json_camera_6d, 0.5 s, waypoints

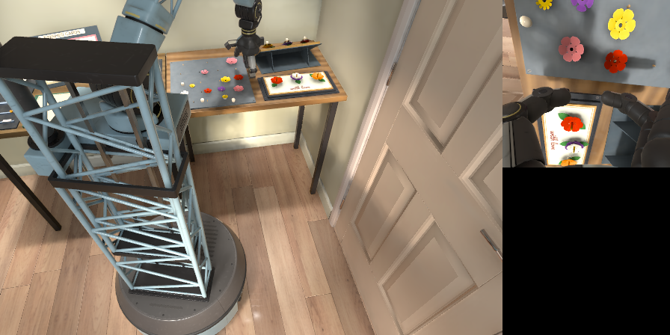R -10 -433 1447, 0 63 78, -24 -75 61, 43, tips 0 -34 158, 30 125 157, 0 32 160, -30 125 157. Camera 1691, 0 -66 -75
{"arm": {"position": [-0.010, -0.433, 1.447], "rotation": [-0.970, 0.187, -0.153, -0.242, -0.753, 0.612], "gripper": 0.043, "thumb": [0.000, -0.034, 0.158], "index": [0.030, 0.125, 0.157], "middle": [0.000, 0.032, 0.160], "ring": [-0.030, 0.125, 0.157]}}

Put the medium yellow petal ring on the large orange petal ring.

{"arm": {"position": [-0.111, -0.439, 1.485], "rotation": [-0.964, -0.199, 0.178, 0.267, -0.748, 0.607], "gripper": 0.044, "thumb": [0.000, -0.035, 0.158], "index": [0.030, 0.125, 0.157], "middle": [0.000, 0.032, 0.160], "ring": [-0.030, 0.125, 0.157]}}
